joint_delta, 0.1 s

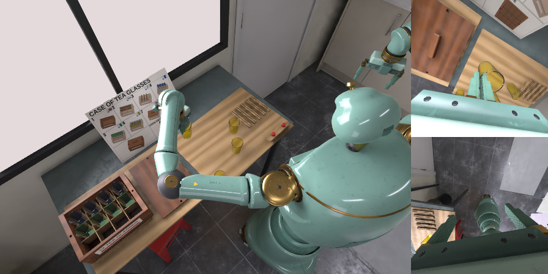R joints 142 78 -99 122 -123 146 -143, 341 -361 317, 1 1 -100, -74 -67 -1, 110. L joints 111 72 -91 95 137 -120 101, 477 433 216, 5 -5 -100, 59 -81 7, 5. Torso joints 303. Base. Camera -94 494 1066, 50 -14 -85, -35 -94 -5

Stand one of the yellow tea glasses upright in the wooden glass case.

R500500500500499500500500 L500572510505515463432496 B500500500
